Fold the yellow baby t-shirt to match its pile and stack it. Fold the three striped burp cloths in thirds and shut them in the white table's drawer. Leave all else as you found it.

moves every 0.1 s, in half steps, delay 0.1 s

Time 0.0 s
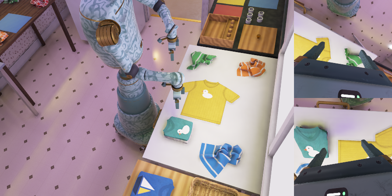C551 R516837506501600500508500600110e447783528 L513814591500600501509499600110e493759661

hold
Re497502489
Re491504473
Re489504464
L498498499
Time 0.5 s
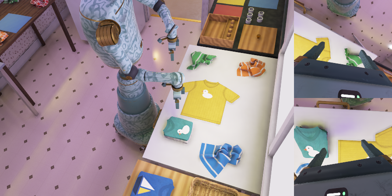C551 R516837506501600500508500600110e446784526 L513814591500600501509499600110e493759661

hold
hold
hold
B502500498
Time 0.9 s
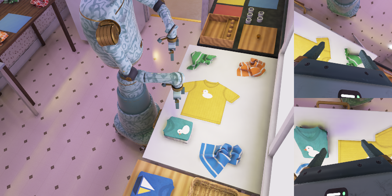C551 R516837506501600500508500600110e445784523 L512814591500600501509499600110e493759661

B505498494
B510497489
B516495483
B520494478
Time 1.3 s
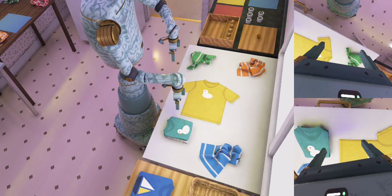C551 R517837503501600500510500599110e446784522 L515814588500600501511499599110e496759659

B524493474
B526492472
B528491469
B530490468
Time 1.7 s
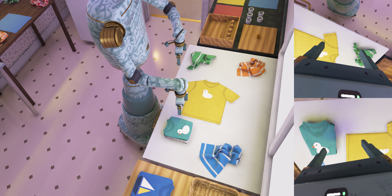C551 R520837492501600500518500598110e451784517 L525814577500600501518499598110e511759650

B530490468
B529491469
B527492470
B525492472
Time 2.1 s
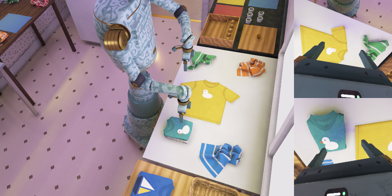C551 R524837478501600500527499596110e457784509 L537814562500600501528499596110e529759636

B522493476
R498498499 B518495481
B513496486
B508498491
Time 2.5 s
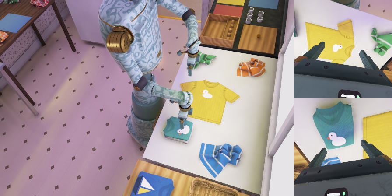C551 R525837468501600500533499594110e461784503 L544814551500600501534499594110e542759625

hold
hold
hold
hold
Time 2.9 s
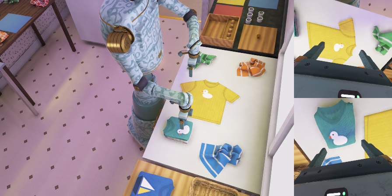C551 R525837467501600500534500594110e461784502 L544814550500600501535499594110e544759622

hold
hold
hold
Re499508498 Le504504499
R500498500e497514495 L500498500e506508500
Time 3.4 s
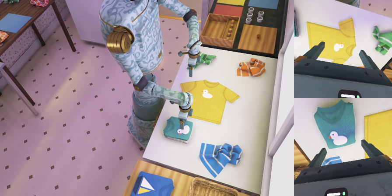C551 R525837467501600500534499594110e461784502 L544814550500600501535499594110e545760622

Re496520491 L500498500e511510499
Re496524491 L500496500e513510499
R500498500e497528489 Le515514500
Re496530484 Le515514498
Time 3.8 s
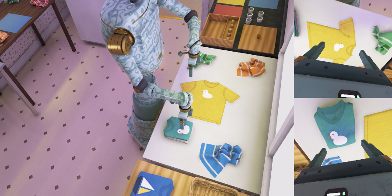C551 R525837467501600500534499594110e461788501 L544814550500600501535499594110e546761622

Re495534480 Le518516497
R500498500e496538476 Le519516497
Re495540472 Le522516496
Re497538468 Le522516494
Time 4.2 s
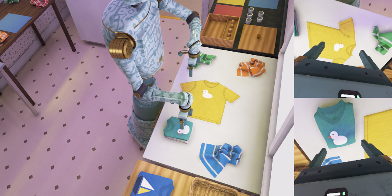C551 R525836467501600500534500594110e460795497 L544814550500600501535499594110e550765622

Re496538463 Le522514494
Re497536458 Le524512494
Re496534453 L498498501e524512494
R502498499e497532449 Le522512494
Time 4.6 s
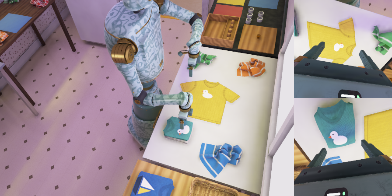C551 R525836467501600500534500594110e459805487 L544814550500600501535499594110e556769621

Re497528445 L500500500e523510492
Re495522434 Le523510492
Re493514421 Le523508492
Re493508419 L498500501e523508492
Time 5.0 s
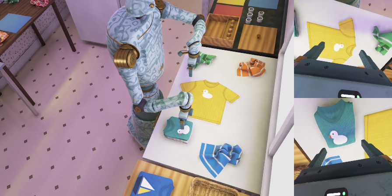C551 R525836467501600500534500594110e458809478 L544814550501600501535499594110e560770620

Re500506427 Le521508491
Re502506440 Le519508491
R500500500e502506455 L500500500e517506492
Re503504468 Le512504495
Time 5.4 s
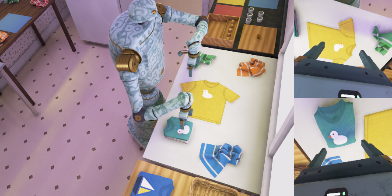C551 R525836467500600500534500594110e458810462 L544814550501600501535499594110e564772618

Re503504476 Le509504496
Re503502482
L499502502
hold
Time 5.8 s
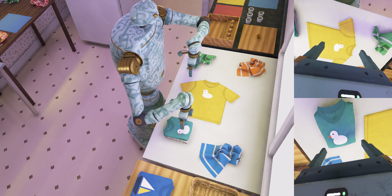C551 R525837467500600500534500594110e459811457 L544814550500600501535499594110e566773618

R499502502
R499502502
hold
hold
